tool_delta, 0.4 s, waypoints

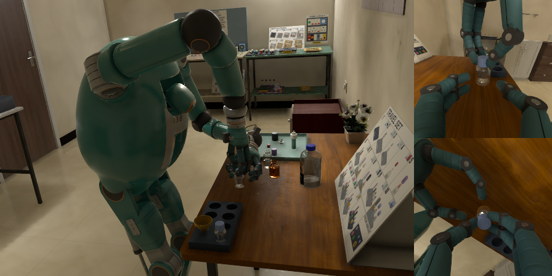R 60 492 1048, -1 100 -2, 46 -1 -89, 13, tips 0 -15 145, 12 15 146, -12 14 145. L 72 529 1084, -28 16 -95, -96 0 28, 46, tips 0 32 145, 12 -31 146, -12 -31 146. Base. Camera 587, -3 34 94, 100 8 0

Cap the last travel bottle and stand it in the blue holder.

R439561494500500484487t500528484i500479491m500481491 L500500500500500500499t500499500i500501500m500500500 B499500500
